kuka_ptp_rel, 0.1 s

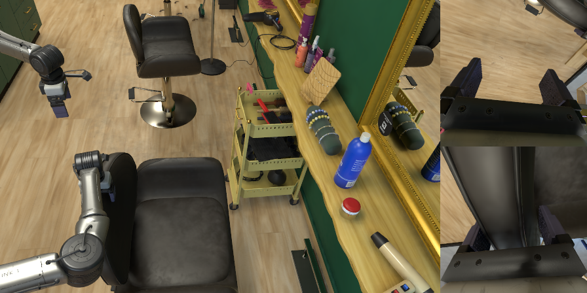R joints 77 -7 -90 88 -103 91 12, 397 168 42, 0 0 -100, 99 -12 0, 75. L joints 11 112 3 130 116 -87 38, 316 404 274, 0 0 -100, 0 -100 0, 94. Torso joints 376. Base. Camera 604 -590 1008, 19 68 -71, 97 -23 5

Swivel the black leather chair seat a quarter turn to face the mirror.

R: PTP_REL {A1 -0.11, A2 0.05, A3 -0.06, A4 0.33, A5 -0.01, A6 0.02, A7 0.28}
R: GRIP(93.8)
L: PTP_REL {A1 -5.88, A2 2.45, A3 3.84, A4 -1.80, A5 0.78, A6 2.54, A7 -0.06}
